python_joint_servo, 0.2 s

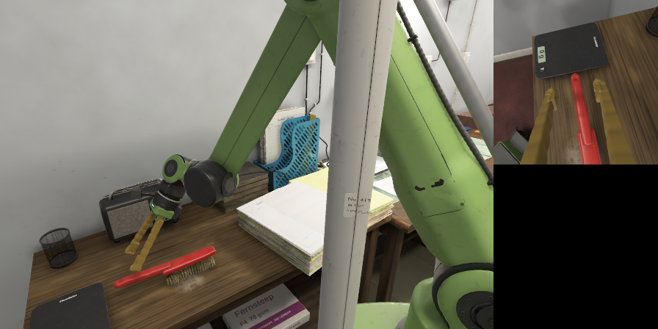R joints -70 32 146 35 74 -70, 148 699 129, -43 44 -78, 71 70 1, 59. Torso joints 227. Camera -346 244 632, 88 25 -40, 25 -97 -5
arm.servo_j([-1.224, 0.560, 2.549, 0.604, 1.291, -1.220])
arm.gripper.move(0.059)
torso.move(0.227)

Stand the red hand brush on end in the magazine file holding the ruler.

arm.servo_j([-1.222, 0.603, 2.591, 0.606, 1.293, -1.222])
arm.gripper.move(0.047)
